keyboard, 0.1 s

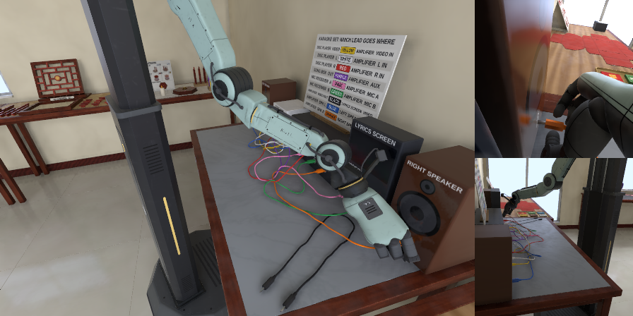R 346 478 385, 45 89 4, 9 1 -100, 13, tips 20 33 128, 24 78 130, 8 52 83, -13 49 74. Base. Camera 1310, -3 49 87, 100 6 0

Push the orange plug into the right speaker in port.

> x4 ring 0 0 2
